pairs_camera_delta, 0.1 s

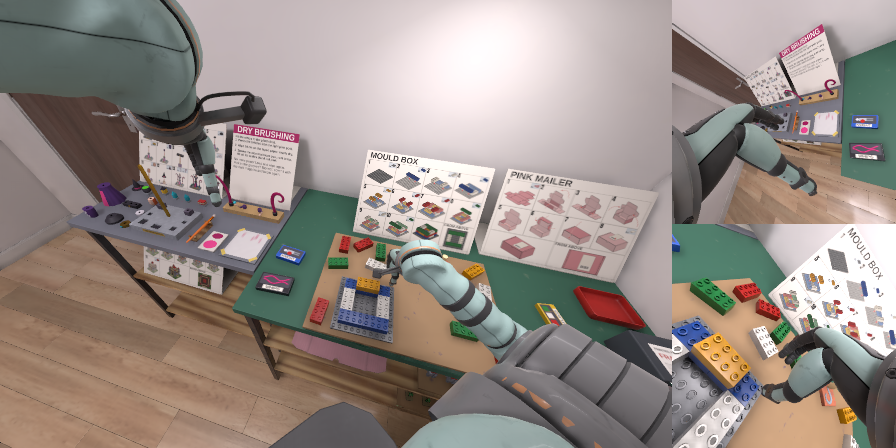R 153 139 622, -6 74 67, 11 -66 74, 43, tips 13 11 104, 17 67 105, 3 67 105. L -196 -64 348, -6 74 67, 52 60 -61, 81, tips 13 10 103, 18 -89 104, 3 -90 105. Base. Camera 595, 5 -74 -67

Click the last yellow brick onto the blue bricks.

R: position x=+54 y=-5 z=+10 rotation rx=+0.3 ry=-4.8 rz=-4.3 grip=-1 thumb thumb_x=+0 thumb_y=+0 thumb_z=+0 index index_x=+0 index_y=+0 index_z=+0 middle middle_x=+0 middle_y=+0 middle_z=+0 | L: position x=+0 y=+0 z=+0 | base forward=+0 left=+0 turn_left=+0.0
